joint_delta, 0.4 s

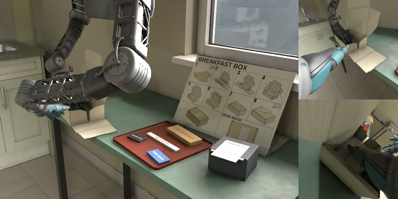R joints -37 55 -25 118 59 -47 -79, 128 -239 802, 3 -11 -99, -20 97 -11, 29, tips 55 104 74, 27 143 97, 4 153 102, -18 145 98. L joints 21 36 -64 98 80 -72 -52, 246 76 854, -40 11 -91, 23 97 2, 29, tips 56 -104 74, 27 -143 97, 4 -154 102, -18 -145 97. Torso joints 512. Base. Camera 507 1123 1330, -48 -81 -33, -86 51 0

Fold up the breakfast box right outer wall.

R504486494499437481542485t501500500i500500500m498478518r500500500 L519412504346592423518501t500500501i500500500m500501500r500500500 B500500500
